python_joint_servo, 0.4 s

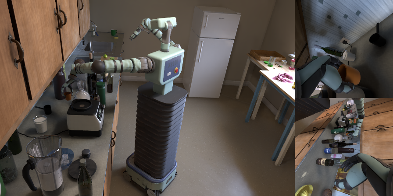R joints 62 59 -18 85 132 -102 -44, 536 -249 421, 57 10 -82, -17 98 0, 33, tips 12 17 104, 18 62 105, 3 62 105. L joints 63 86 -81 84 96 -112 133, 390 608 187, -32 11 -94, -9 -99 -9, 42, tips 13 -12 104, 18 -67 105, 3 -66 105. Torso joints 412. Base. Camera -910 1422 1036, 51 -70 -50, -78 -62 7
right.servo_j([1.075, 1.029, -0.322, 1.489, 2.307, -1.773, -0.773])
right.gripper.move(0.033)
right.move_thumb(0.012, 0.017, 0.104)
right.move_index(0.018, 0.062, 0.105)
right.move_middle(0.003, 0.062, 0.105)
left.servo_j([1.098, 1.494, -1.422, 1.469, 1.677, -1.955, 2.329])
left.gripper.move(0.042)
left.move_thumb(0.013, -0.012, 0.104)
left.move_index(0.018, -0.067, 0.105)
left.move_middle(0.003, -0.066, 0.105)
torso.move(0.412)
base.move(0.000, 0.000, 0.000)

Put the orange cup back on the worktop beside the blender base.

left.servo_j([0.922, 1.393, -1.441, 1.227, 1.511, -1.679, 2.222])
left.gripper.move(0.027)
left.move_thumb(0.013, -0.026, 0.102)
left.move_index(0.017, -0.058, 0.104)
left.move_middle(0.004, -0.062, 0.104)
